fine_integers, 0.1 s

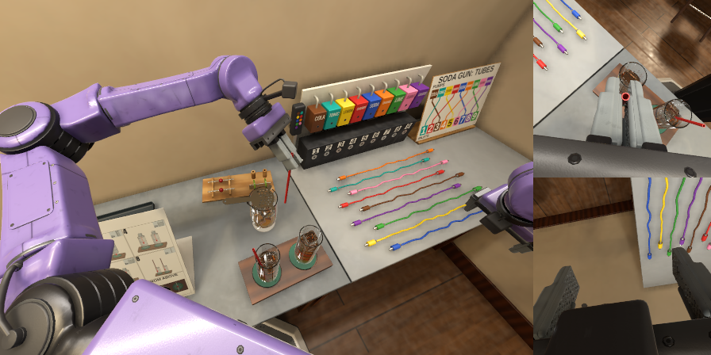R 488 -377 1115, 33 -38 -86, 76 65 0, 94. L 444 81 1197, -16 -68 -71, -97 23 0, 8. Base. Head 20 51. Camera 122 26 1537, 59 21 -78, 34 -94 0
48772,-37683,111486,11155,24010,-2992,9400,44399,8073,119738,15290,-19275,6235,849,0,0,0,3478,8886

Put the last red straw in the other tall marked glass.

48753,-37664,111477,11155,24011,-2982,9400,39204,2819,119279,12815,-20536,5237,0,25,-1,-1,3463,8886
